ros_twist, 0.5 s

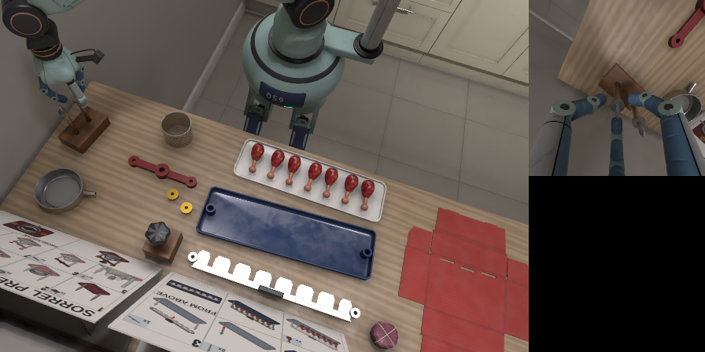R 361 -472 134, 0 1 -100, 100 1 0, 37, tips 0 -25 147, 23 14 146, -23 13 146. Base. Camera 826 71 910, -46 -5 -89, -27 96 9

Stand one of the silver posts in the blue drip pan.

twist: {linear: {x: -0.001, y: 0.000, z: -0.041}, angular: {x: 0.00, y: 0.00, z: 0.00}}
gripper: {position: 0.035}
thumb: {thumb_x: 0.000, thumb_y: -0.003, thumb_z: 0.000}
index: {index_x: 0.003, index_y: 0.000, index_z: 0.002}
middle: {middle_x: -0.003, middle_y: 0.002, middle_z: 0.002}
cmd_vel: {linear: {x: 0.000, y: 0.000}, angular: {z: 0.000}}
